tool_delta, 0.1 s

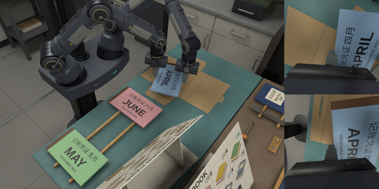R 70 842 923, -2 100 -1, 94 2 -33, 0. L 224 841 869, 1 100 0, -95 1 33, 0. Base. Camera 902, 0 74 67, 100 0 0

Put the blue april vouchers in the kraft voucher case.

R553523500499501517500 L470485502499500517500 B500500500
